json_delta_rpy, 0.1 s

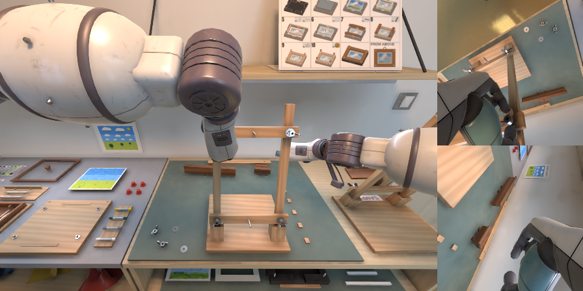R 825 -310 1046, 77 -34 -54, 36 93 -7, 14, tips 24 34 133, 26 83 135, 9 54 93. L 648 2 1234, 97 0 -26, 25 25 94, 15, tips 25 -33 133, 26 -83 135, 9 -54 88. Base. Head 0 30. Camera 217 0 1442, 87 0 -50, 0 -100 0

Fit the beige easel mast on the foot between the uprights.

{"left": {"position": {"x": -1.9, "y": -0.9, "z": 0.1}, "grip": 0.13}}
